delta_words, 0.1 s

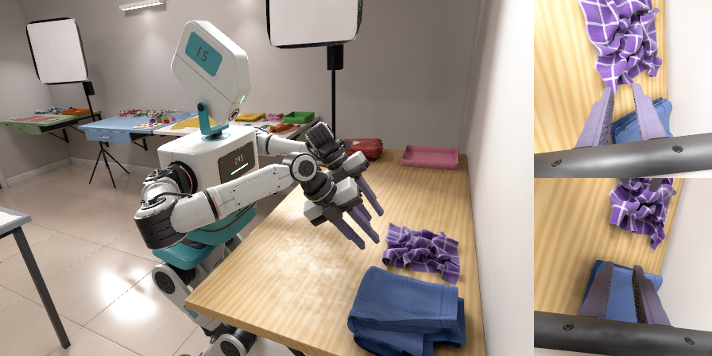R 205 455 672, 60 79 5, 77 -57 -27, 28. L 255 454 794, 51 81 -29, 72 -59 -37, 28. Base. Camera 1369, -3 38 92, 100 8 0

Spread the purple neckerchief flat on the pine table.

R left 1 down 1 away 9 tipaway 2 cw 4 L right 15 away 10 tipaway 5 cw 6 tipright 1 B500500500
